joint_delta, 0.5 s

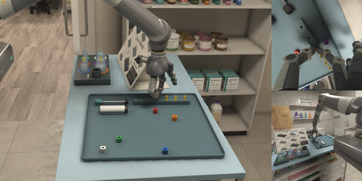R joints -15 57 -15 72 6 59 -78, 748 95 55, 6 7 -100, 56 83 9, 1, tips 0 -15 175, 30 111 168, 0 9 178, -30 111 168. Torso joints 834. Base. Camera 546 -1118 703, 8 88 -46, 100 -7 3

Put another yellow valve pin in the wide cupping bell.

R489412496594489493498499t500507497i500487508m500489495r500487508 B500500500
